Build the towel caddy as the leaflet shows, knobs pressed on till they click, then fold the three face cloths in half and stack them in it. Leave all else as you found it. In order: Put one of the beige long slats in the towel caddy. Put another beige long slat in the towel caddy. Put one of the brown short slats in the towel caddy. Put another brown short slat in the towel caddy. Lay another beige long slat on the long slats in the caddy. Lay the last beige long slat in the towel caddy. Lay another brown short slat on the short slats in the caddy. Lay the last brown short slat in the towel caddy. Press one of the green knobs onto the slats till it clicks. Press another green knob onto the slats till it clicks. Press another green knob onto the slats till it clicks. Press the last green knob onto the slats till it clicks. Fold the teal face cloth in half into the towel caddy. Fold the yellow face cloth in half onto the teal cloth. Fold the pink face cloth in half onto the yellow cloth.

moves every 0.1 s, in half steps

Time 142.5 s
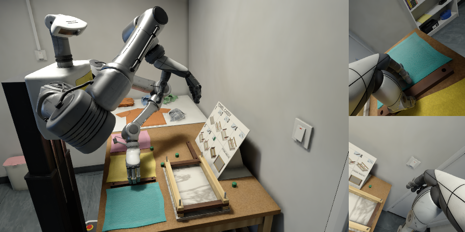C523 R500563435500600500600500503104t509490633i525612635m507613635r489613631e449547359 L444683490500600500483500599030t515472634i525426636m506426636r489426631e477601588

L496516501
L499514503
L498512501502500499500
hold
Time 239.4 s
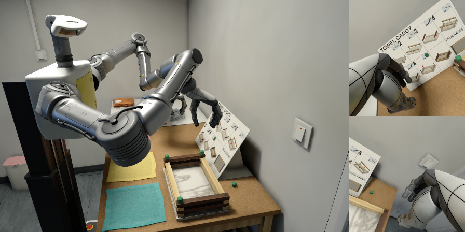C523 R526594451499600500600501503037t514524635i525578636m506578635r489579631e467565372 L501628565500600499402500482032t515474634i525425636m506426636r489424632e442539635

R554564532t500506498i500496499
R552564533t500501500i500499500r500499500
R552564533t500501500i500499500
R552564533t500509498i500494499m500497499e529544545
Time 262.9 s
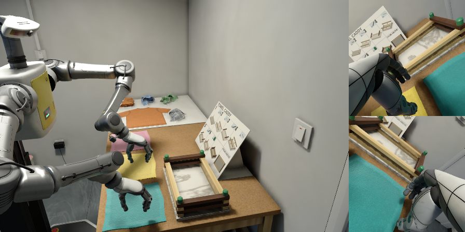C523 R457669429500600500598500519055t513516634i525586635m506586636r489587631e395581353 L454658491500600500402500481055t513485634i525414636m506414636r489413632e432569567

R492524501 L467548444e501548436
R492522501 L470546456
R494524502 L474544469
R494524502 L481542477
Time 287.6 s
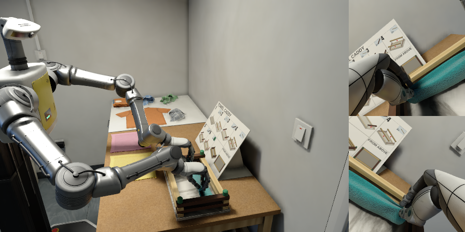C523 R524666454531595505593469518002t516535634i523553635m506553637r489551631e425608385 L512667503531595505407531482003t517457634i524438636m507439638r489446632e430586563

R473506497t502523492 L474506499t502480492i499512495
R473508497501500502500t502523492 L473508497t502480492
R476508498t502523492 L476508498t502480492
R478508497501500502500t502523492 L476508498501500502500t502480492
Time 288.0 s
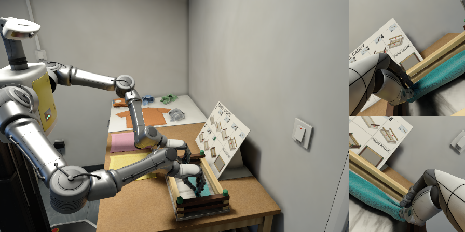C523 R519668453530595506594469517002t516535634i523553635m506553637r489551631e422609382 L508669502531595505407531482002t517457634i525438635m506439638r489446632e430588564

R478510499499500503500t502523492 L478508499t502480492
R480510498499500503500t502523492 L480510498499500504500t502480492
R483512500499500504500t502523492 L483514500t502480492e500504494
R487514498499500504500t502523492 L485514499499500504500t502480492
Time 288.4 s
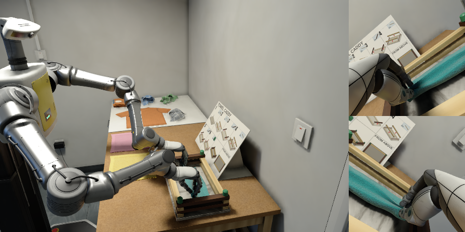C523 R515671453527596505594472518002t516535634i523553635m506553637r489551631e420610381 L504672501528596505406529482003t517457634i525438635m506439638r489446632e430589565

R489516500t502523492 L489514500t502480492
R491516499t502523492 L492516501t502480492
R494516500t502523492 L494516502t502480492
R496514501499500503500t502523492 L496516501t502480492
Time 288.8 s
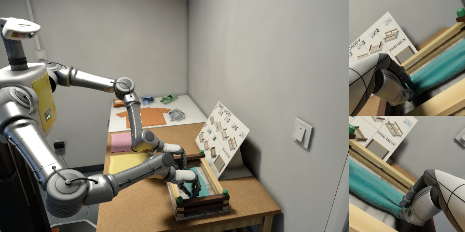C523 R514675452527596505595473518002t516535634i523553635m506553637r489551631e420611381 L503676501527596505406528482003t517457634i525438635m506439638r489446632e429591564

R499514503t502523492 L499514503499500503500t502480492
R499514503t502523492 L499514503t502480492
R499512503t502523492 L498512501t502480492
R498508501t502523492 L496510501t502480492
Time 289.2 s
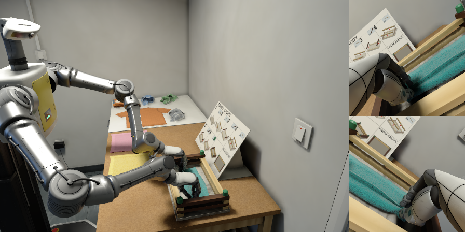C523 R514678452526597505595474518002t516535634i523553635m506553637r489551631e420612382 L503679501526596505405526482002t517457634i525438635m506439638r489446632e429593563

R498504501t502523492 L496506501t502480492
Rt502523492 Lt502480492
Rt502523492 Lt502480492
Rt502523492 Lt502480492
Rt502523492m499492495 Lt502480492
Rt501516495i500494497m500499497r500506501 Lt501488495i499506497m500506496r500495500
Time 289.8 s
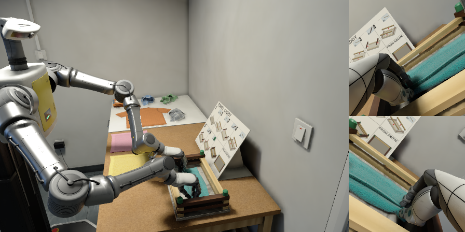C523 R514679452526597505595474518002t516535634i523553635m506553637r489551631e420613383 L503680501526596505405526482002t517457634i525438635m506439638r489446632e428594563

Rt500503498i502509500m501512499r500516501 Lt499503499i500496500m500495498r500491500
Rt499494500i502519501m501515500r500519500 Lt498514500i500490500m500488498r500479501
Rt498491500i501521500m500517499r500513499 Lt497516501i500489501m500488499r500485500
Rt498490501i500514499m500512499r500509499 Lt498514501m500491499r500490499
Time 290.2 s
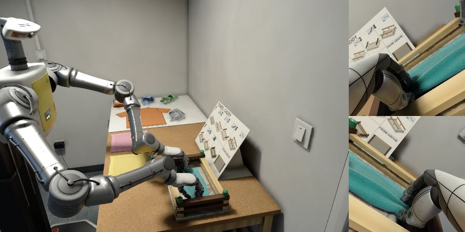C523 R514679452526597505595474518016t516534633i525566636m507566636r489568632e420613383 L503680501526596505405527482017t516464634i525431635m506431635r489431632e428594563

Rt499496500i500504499m500506499r500505500 Lt499507500i500497500m500497500
hold
Lt499506501
L494498500t499507501
Lt499507501
Lt499507501
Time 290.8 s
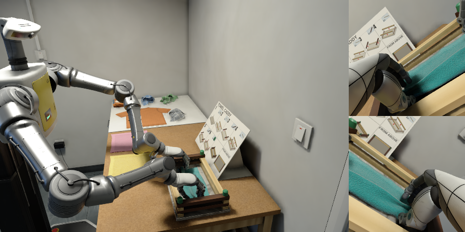C523 R514679452526597505595474518031t515527634i525574635m507574635r489574631e420613383 L504679501526596505405526482028t515470634i525426635m506426635r489426631e429594563

hold
Lt499507501
hold
Lt499507500
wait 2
R496490501501500502500 L494492500500502500500
R496482501499500503500 L494484500499502503500
R496476501499500503500 L496478499
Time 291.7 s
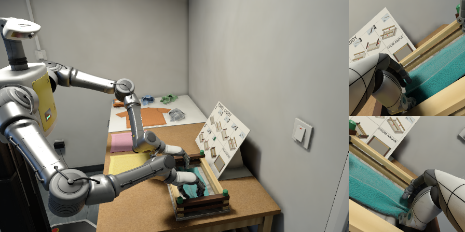C523 R514677452524597504595475518031t515527634i525574635m507574635r489574631e420611382 L504678501525597505405525482033t514476634i525426635m506426635r489426631e429593564

R496476501499500504500 L497476499499502503500e507480495
R496476501499500504500 L497476499t500502501
R496476499 L498474501499500503500t500498500
R491474499499500504500 L494474502499500504500t501495500
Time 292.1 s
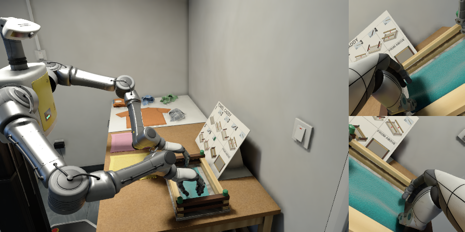C523 R514673452522597504596478518031t515527634i525574635m507574635r489574631e421608381 L503673501523597504404523483035t514477635i525426635m506426635r489426631e430588565

R489468500498500507500 L492468501500500506500t501495499
R485462501498500507500 L487462498498500507500
R483458500498500507500 L485460499498500507500
R482458498498500507500 L485458499498500507500t500499500
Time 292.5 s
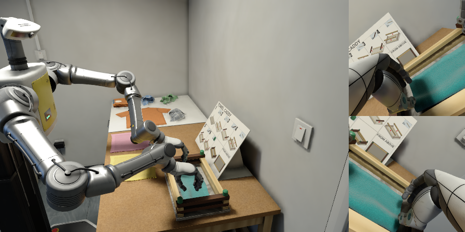C523 R511665452517598503597483518031t515527634i525574635m507574635r489574631e422603379 L501666501518598503403518483031t515473634i525426635m506426635r489426631e431583567

R483460500498500507500 L485458499498500507500e506462504
R485468501 L487466500500500506500e504468501
R489476500499500504500e502494499 L491476499499500504500
R494486500 L494488500
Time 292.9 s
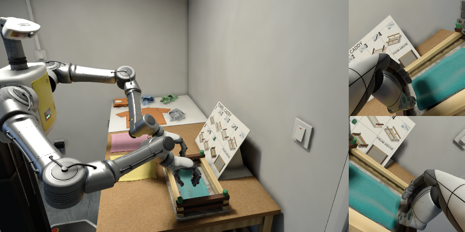C523 R508660451514599503597486518031t515527634i525574635m507574635r489574631e423599377 L499660500514599502403515482030t515472634i525426635m506426635r489426631e432577569

L496494501
hold
hold
R487492507499500503500t499497500i500503500m500503500r500504500 L487492507501500502500t500502500i500498500m500498500r500497500
R475486513t499494500i500507500m500506500r500507500 L476484515499500504500t499506500i500494500m500494500r500494500
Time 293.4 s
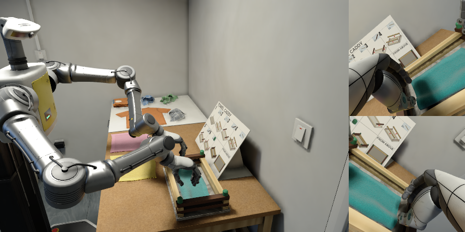C523 R508659451513599502598487518032t515527634i525574635m507575635r489575631e423599377 L498660500514599502403514482031t515472634i525426635m506426635r489425631e432576569

R460478520499500504500t498491500i500510500m500509500r500510500 L464478523498500507500t499509500i500491500m500491500r500491500
R450476528498500507500t498491500i500509500m500509500r500509500 L454474531499498509500t498510500i500490500m500490500r500490500
R439476538497500510500 L442476541500498511500e491468548
R430480548497500510500 L432480549500500511500e489472555
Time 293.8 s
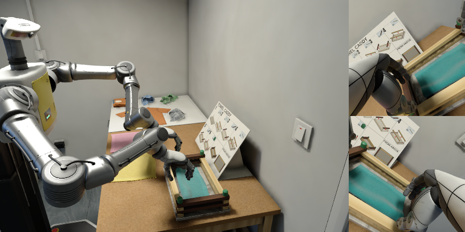C523 R498655457508600501598491518052t513517634i525585635m507585635r489586631e423597377 L489655506508600502402509482052t513483634i525415635m506415636r489414631e430571578

R426488556499500509500 L428490555499500509500e485478560
R424498561 L424500561498500507500
R426504562499500504500 L427504564
R425512564 L426512566499500504500
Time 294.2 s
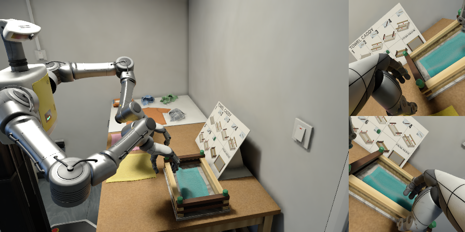C523 R483654468505600501598495518054t513516634i525586635m507586635r489586631e426601381 L475654518505600500402505482054t513484634i525414635m506414636r489413631e426568592

R426514566499498504500 L426516566e469502564
R428514566e513536548 L428516566501500504500e468502560
R428514566499500503500 L427516564501500504500e467504558
R425518564499500503500 L428520566e464510559
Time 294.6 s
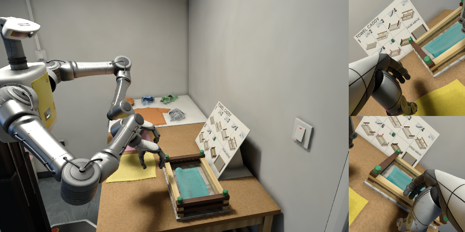C523 R468658482502600501598497518054t513516634i525586635m507586635r489586631e428609389 L460658531503600501402503482054t513484634i525414635m506414636r489413631e420569605

R430510565499500503500 L429512563499500504500
R429514563 L429516563
R434514555499500503500 L436516554
R442518546 L444520545499500503500e463514540
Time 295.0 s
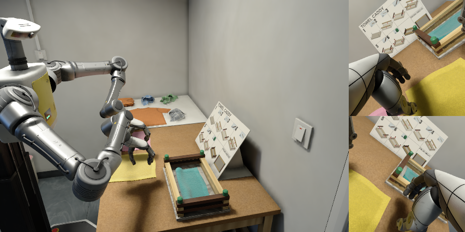C523 R454661494501600500598499518054t513516634i525586635m507586635r489586631e431616402 L446661544501600500402501482054t513484634i525414635m506414636r489413631e411571618

R449524535 L449524535e470516530
R454530527e501522532 L454530525501500502500e476522523
R459536516e504510522 L459538516e483534512
R465540510e498510513 L465540508e489538506
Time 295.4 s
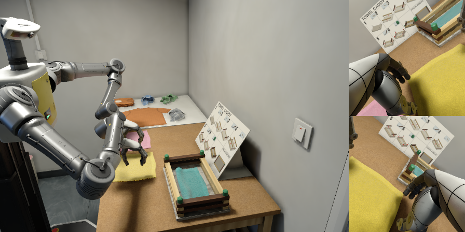C523 R446666500501600500598499518054t513516634i525586635m507586635r489586631e431621408 L437666549500600500402500482054t513484634i525414635m506414636r489413631e405576623

R472540504 L473540503e492538501
R479534501 L482534502499500498500e495530498
R487530498 L487530500
R492528501 L490528501
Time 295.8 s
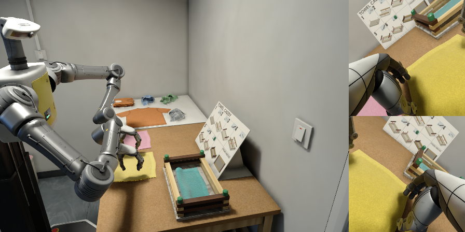C523 R441675501501600500598499518054t513516634i525586635m507586635r489586631e429624409 L432675550501600500402501482054t513484634i525414635m506414636r489413631e404583623

R496526499501500497500e507492502 L494526500502500499500
R497526499e519478506 L497526499
R499524498e522474507 L499524498
R497522499e520480508 L497522499
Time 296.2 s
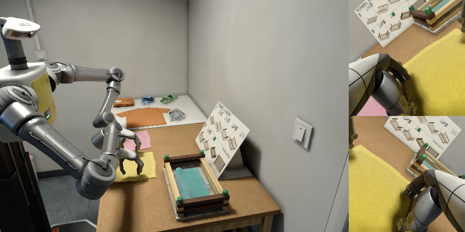C523 R440681501502600500598498518054t513516634i525586635m507586635r489586631e431622410 L432681550501600501402501482054t513484634i525414635m506414636r489413631e403587622

R498514501e515484507 L498516501
R499512498e511488507 L497512499
R499510498e508488506 L497508499
R497510499e508490506 L497510499
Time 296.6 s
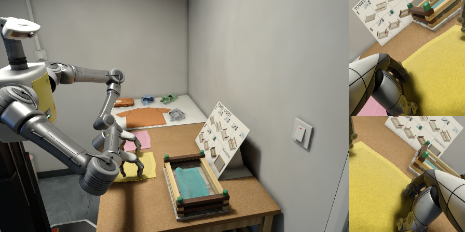C523 R441684501502600500598498518054t513516634i525586635m507586635r489586631e433619412 L432684551501600501402501482054t513484634i525414635m506414636r489413631e403590622

R497510499e508492506 L498510501
R498510501e508492506 L497512499
R500510500e508492506 L499510498
R498508501e506492506 L499508498
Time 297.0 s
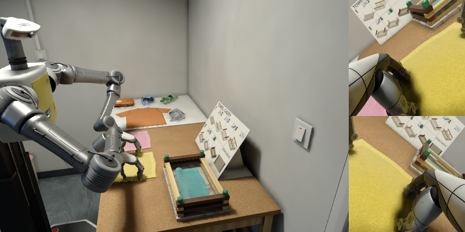C523 R440686501502600500598498518054t513516634i525586635m507586635r489586631e435617413 L432686551501600501402501482054t513484634i525414635m506414636r489413631e403591621

R497504499e505494502
R497500499
L498500501
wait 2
Rt500499501m499500501
Rt501504500i500497500m500497500r500496500 Lt501496500i500503500m500504500r500503500
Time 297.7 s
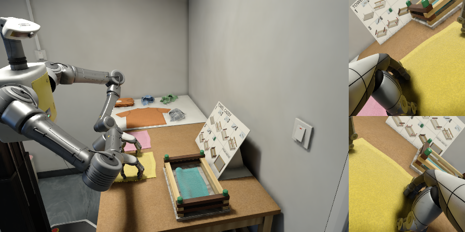C523 R440687501502600500598498518054t513516634i525586635m507586635r489586631e436617413 L432687551501600501402501482054t513484634i525414635m506414635r489413631e403592621

Rt501505500i500495500m500495500r500495500 Lt501494500i500505500m500505500r500505500
Rm500495500r500495500 L497502499m500505500
Rt501504500i500496500m500495500r500495500 Lt501495500i500505500m500505500r500505500
Rt501504500i500496500m500495500r500495500 Lt501496500i500505500m500506500r500505500
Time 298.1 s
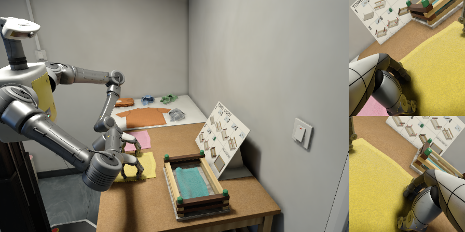C523 R440687501502600500598498518046t513519634i525581635m507582635r489581631e436617413 L432687551501600501402501482047t513480634i525418635m506417636r489419631e403592621

Rt501504500i500496500m500495500r500495500 L497500499i500505500r500505500
Rt501505500i500496500m500495500r500495500 Lt501495500i500505500m500506500r500505500
Ri500496500m500495500r500495500 Li500505500m500506499r500504500
Rt501505500i500496501m500495500r500495500 Lt501495500i500506500m500506499r500504500
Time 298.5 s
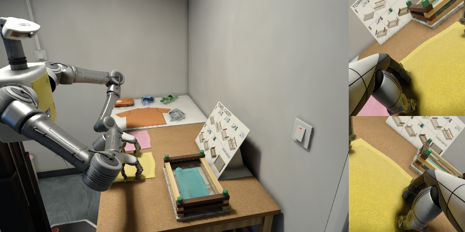C523 R440687501502600500598498518039t514521634i525576635m507576636r489574631e436617413 L432687551501600501402501482039t514477634i525423636m506421636r489425631e403592621

Rt501506500i500496501m500494500r500495500 Lt501495500i500506500m500507499r500504500
Rt501506500i500495500m500494500r500495500 Lt501494500i500506500r500504500
Rt501506500i500493500m500494500r500495500 Lt501494500i500507500m500505500r500504500
Rt501507499i500493499m500494499r500495500 Lt501494499i500507499m500505500r500504500
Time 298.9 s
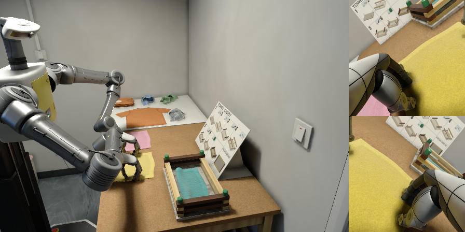C523 R440687501502600500598498518030t514524635i525571636m507571636r489568631e436617413 L432687551501600501402501482030t514474635i525428636m506428635r489430631e403592621

Rt501507499i500493499m500493499r500495500 Lt501493499i500508499m500505500r500504500
Rt501507500i499493500m500494500r500495500 Lt501493500i499508499m500505500r500504500
Rm500495500r500495500 Lt501495500m500506500r500504500
Rt501506500i500495500m500494500r500495500 Lt501495500i499507500m500506500r500504500
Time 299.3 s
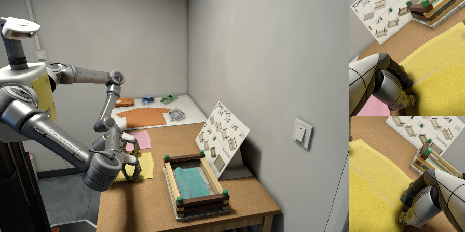C523 R440687501502600500598498518020t515528635i525564636m507564636r489562631e436617413 L432687551501600501402501482020t515469635i525435636m506433636r489435631e403592621

R497502499t501508499i500492499m500494499r500495500 Lt501493500i500507500m500506500r500504500
Rt501509499i500492499m500494499r500495500 Lt501493499i500507499m500506499r500505500
Rt501506499i500493499m499494499r500495500 Lt501492499i500509499m500506499r500505500
Rt501503499i499493499m499494500r500494500 Lt501492499i500508499m500506499r500505500
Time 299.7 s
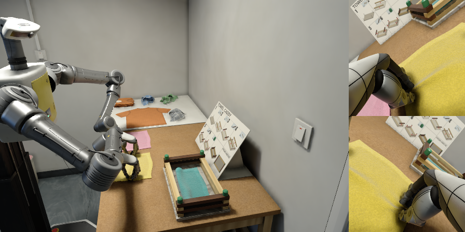C523 R440687501502600500598498518012t515531635i525559636m507560636r489556632e436617413 L432687551501600501402501482009t516465635i525441636m506439636r489440631e403592621

Ri499493499m499494499 Li500507499m500506500r500505500
Rm500493499 Lt500497500i499503499m500506500r500505500
Rt501510498m500497498 Lt500498499m500507499r500505500
Rt502519496i498493497m500495497 L497502499500500500500t501492498i498505498m500504498
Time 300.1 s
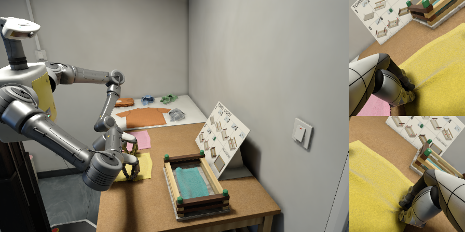C523 R441687501502600500598498518009t515530635i525553635m507556637r489551632e436617413 L432686551501600501402501482005t516464635i525444636m507442637r489446632e403592621

Rt503527492i497489495m499493495 Lt502483495i498510496m499506496
Rt503527492i497488495m499492496 Lt503475492i497514495m499507496
Rt503526491m499491496 Lt503474491i496515494m499508496
Rt503526491 Lt503475491
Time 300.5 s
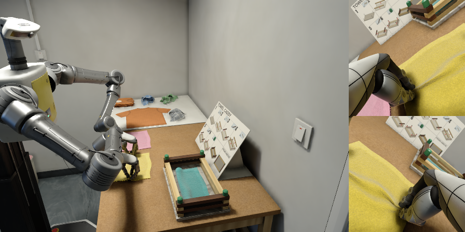C523 R440686501502600501598498518003t516534635i525550634m506556636r489551632e436617413 L432687551501600501402502482002t517461635i526445636m506442636r489448632e403592621

Rt503526491i497490495m500491496 Lt503475491
Rt503526491 Lt503475491m500509496
Rt503526491m499491496 Lt503476491
Rt503527491 Lt503475491
Rt503526491 Lt503475491
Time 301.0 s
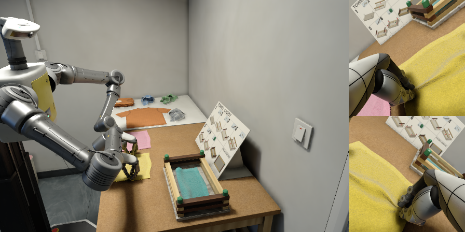C523 R440686502502600501598498518002t516535635i528550634m506556636r489551632e436617413 L432687551501600500402502482001t517461635i525444636m507443636r489448631e403592621

Rt503526492 Lt503475491
Rt503526491 Lt503475490i497516493
R499502496t503526491m500490495 L496500499t503475490
R501498496t503526491 L495496498t503475490
R501494497t503526491 L497492497t503475491i493515494
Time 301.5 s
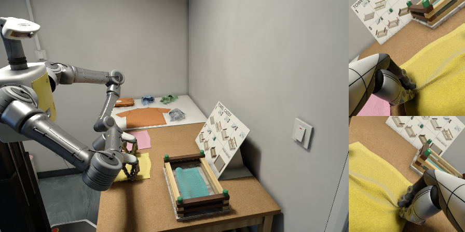C523 R440686501502600501598498518001t516536635i528551635m507556636r489551632e436616413 L432686551501600501402501482000t517460635i529446636m507442637r489448631e403592621

R501490497t503526491 L497486499t503475490m499510495
R501484497t503525491 L497482499t503475490
R501480497498500501500t503525491 L496480499t503475490i496517493m499509496
R499480498t503525491 L496480499499500503500t503475490
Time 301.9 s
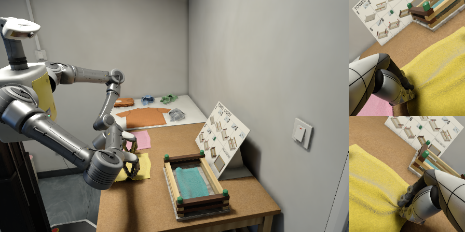C523 R441683501501600500598499518001t516536635i528551635m507555636r489551632e437615413 L431683550501600500402501482001t517461635i522444636m507444636r489448631e403590622

R500480500t503525491 L497480499t503475490e505478502
R502480499501500502500t503525491 L497480499t503475490
R502480499t503525491 L497480497t503474490
R501484497t503525491 L497482499t503474490
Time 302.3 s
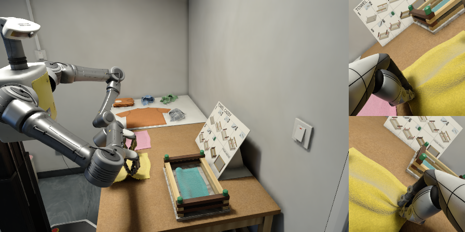C523 R441680501500600500598500518001t516536635i528551635m507555636r489551632e438612413 L431679550500600500402500482000t517461635i518445636m507445636r489448631e403587623

R499486498t503525491 L497486499t503474490
Rt503525491 L497492499t503474490
Rt503525491 L497496499t503474490
Rt503525491 Lt503474490
Rt503525491 Lt503474490
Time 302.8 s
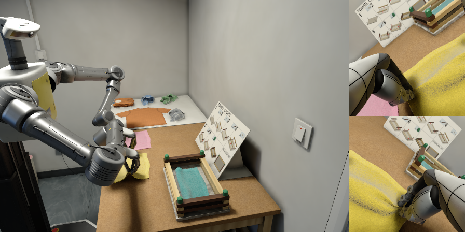C523 R442678501500600500598500518000t516536635i528551635m507555636r489551632e438611413 L431678550500600500402500482000t517461635i518445636m507445636r489448631e403586623

Rt503525491 Lt503474490
Rt503525491 Lt503474490
R499498498t503525491 Lt503474490
R501500496t503525491 L499500498t503474490
Rt503525491 Lt503474490
Rt503525491 Lt503474490
R497498499t503525491 L497498499t503474490
Rt503525491 Lt503474490
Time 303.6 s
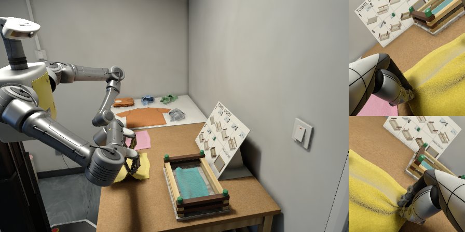C523 R442678501500600500598500518000t516536635i528551635m507555636r489551632e438611412 L431678550500600500402500482000t517461635i518445636m507445636r489448631e403586623

R497494499t503525491 L497494499t503474490
R500488500t503525491 L500488500t503474490
R500480500t503525491 L500480500t503474490
R500474500t503525491 L500474500t503474490
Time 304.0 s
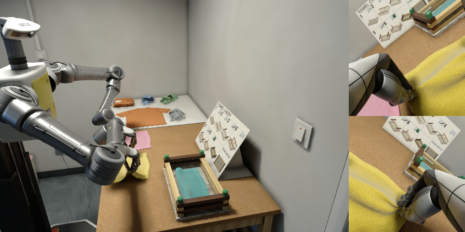C523 R442676501500600500598500518000t516536635i528551635m507555636r489551632e439610413 L431676550500600500402500482000t517461635i518445636m507445636r489448631e403585623

R502468499500498500500t503525491 L501470502t503474490e504474501
R503464501t503525491 L503466501t503474490e505468502
R503464501t503525491 L504462499t503474490e503470503
R502462499t503525491 L504460499t503474490e501470504
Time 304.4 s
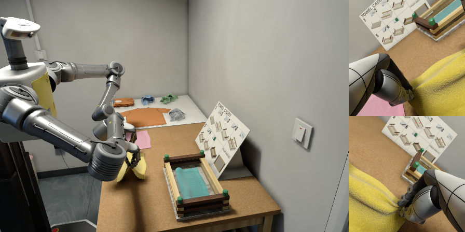C523 R443669501500600500598500519000t516536635i528551635m507555636r489551632e441606413 L432668550500600500402500482000t517461635i518445636m507445636r489448631e404579624

R505462496t503525491 L506462498t503474490e504468501
R508462493t503525491 L509462495t503474490
R511464490t503525491 L511464490t503474490
R514462486t503525491 L516462484t503474490
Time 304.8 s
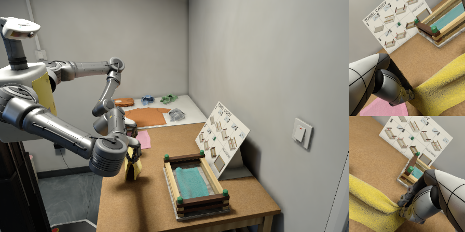C523 R445661500500600500598500519000t516536635i528551635m507555636r489551632e443601411 L434661549500600500402500482000t517461635i518445636m507445636r489448631e405573624

R519462481t503525491 L518464479t503474490
R521464476t503525491 L523464475t503474490
R524466472t503525491 L524466472t503474490e525470474
R527468467t503525491e492472460 L527468467t503474490e527470469
